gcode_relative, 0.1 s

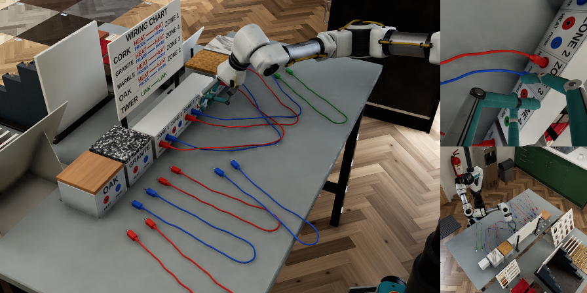R 769 -143 63, 46 -8 -89, 87 -14 47, 38, tips 0 37 173, 17 10 200, -17 10 200. Base. Camera 284 1056 936, 27 -73 -62, -94 -35 0

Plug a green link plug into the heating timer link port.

G91 G1 X-9.3 Y-19.5 Z3.7 A-0.1 B0.2 C-1.7 S38.2
